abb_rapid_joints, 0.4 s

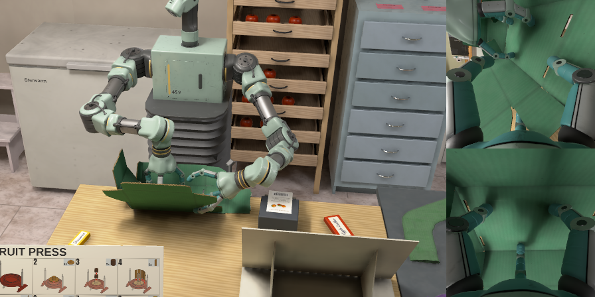R joints 81 13 -79 85 -141 120 147, 525 -18 817, 1 1 -100, 47 88 1, 103, tips 0 -60 147, 52 30 147, -51 30 147. L joints 60 28 -39 63 -107 107 122, 587 110 857, -9 -86 -50, -71 41 -58, 101, tips 0 58 146, 50 -28 147, -52 -30 146. Torso joints 248. Base. Camera 2087 317 1938, -85 -7 -51, -10 100 2
T_ROB_R: MoveAbsJ [80.7,13.1,-78.7,84.7,-141.2,120.3,147.2], vmax, fine, tool0;
T_ROB_R: g_MoveTo 103.3;
T_ROB_R: Set_thumb [0.0,-59.9,146.7];
T_ROB_R: Set_index [51.7,29.7,146.8];
T_ROB_R: Set_middle [-51.4,29.6,146.7];
T_ROB_L: MoveAbsJ [59.5,28.0,-39.4,62.9,-106.6,106.8,122.3], vmax, fine, tool0;
T_ROB_L: g_MoveTo 100.8;
T_ROB_L: Set_thumb [0.0,57.5,146.4];
T_ROB_L: Set_index [49.7,-28.4,146.7];
T_ROB_L: Set_middle [-52.3,-30.3,146.0];
Set_torso [248.5];
Set_base [0.0,0.0,0.0];

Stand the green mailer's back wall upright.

T_ROB_R: MoveAbsJ [79.9,12.8,-79.4,84.1,-141.6,119.8,147.1], vmax, fine, tool0;
T_ROB_R: g_MoveTo 108.8;
T_ROB_R: Set_thumb [0.0,-59.9,147.0];
T_ROB_R: Set_index [53.7,32.8,147.7];
T_ROB_R: Set_middle [-55.4,33.6,146.8];
T_ROB_L: MoveAbsJ [54.1,32.4,-37.1,75.5,-105.8,102.7,114.4], vmax, fine, tool0;
T_ROB_L: g_MoveTo 99.9;
T_ROB_L: Set_thumb [0.0,59.5,146.4];
T_ROB_L: Set_index [51.7,-30.4,146.7];
T_ROB_L: Set_middle [-49.5,-27.5,147.2];
Set_base [-0.1,-0.1,0.0];
